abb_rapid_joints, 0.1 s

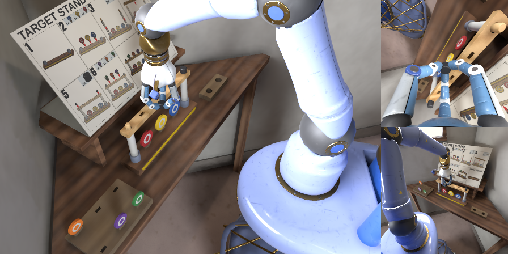R joints -15 21 -41 108 16 57 -8, 454 -132 990, -1 0 -100, 91 -42 -1, 13, tips 0 -13 145, 14 8 145, -12 8 146. Torso joints 525. Base. Camera 286 490 1620, 9 -65 -75, -99 -13 -1
MoveAbsJ [-15.3,20.8,-40.7,108.3,15.7,57.0,-7.6], vmax, fine, tool0;
g_MoveTo 13.1;
Set_thumb [0.0,-13.0,144.9];
Set_index [14.4,8.2,145.3];
Set_middle [-11.8,7.8,145.6];
Set_torso [524.8];
Set_base [0.0,0.0,0.0];

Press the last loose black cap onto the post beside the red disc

MoveAbsJ [-18.3,23.1,-39.0,101.5,16.3,61.6,-1.8], vmax, fine, tool0;
g_MoveTo 22.1;
Set_thumb [0.0,12.4,128.5];
Set_index [-18.9,-10.7,118.0];
Set_middle [21.1,-11.6,116.5];
Set_base [0.3,0.0,0.0];
